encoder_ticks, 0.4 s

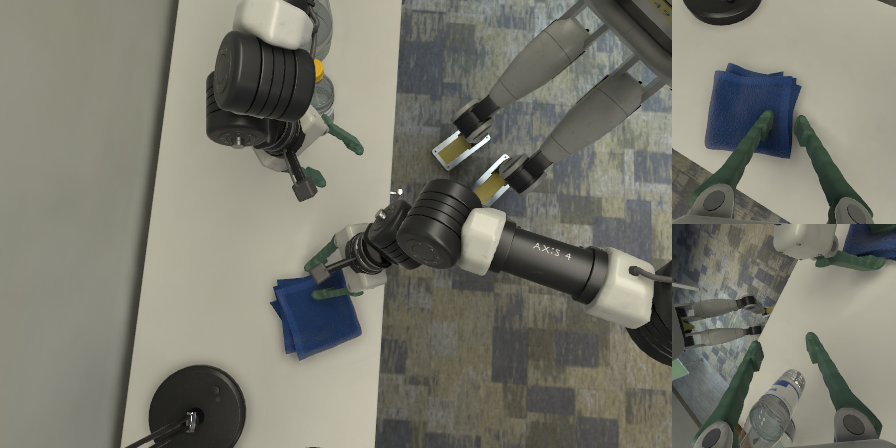R joints 148 17 -124 71 -71 59 59, 606 -165 117, -34 32 -88, 92 -5 -38, 68. L joints 133 -1 -109 72 -58 -13 137, 753 -36 28, 52 -14 -84, -42 -90 -11, 34. Torso joints 371. Camera 741 -12 859, -9 -10 -99, -76 65 1
3730,2247,639,2854,1242,2716,2722,68,3561,2040,807,2869,1393,1906,3610,34,371

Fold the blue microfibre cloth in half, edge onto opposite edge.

3730,2246,638,2852,1242,2717,2721,68,3559,2047,808,2869,1396,1907,3604,25,371
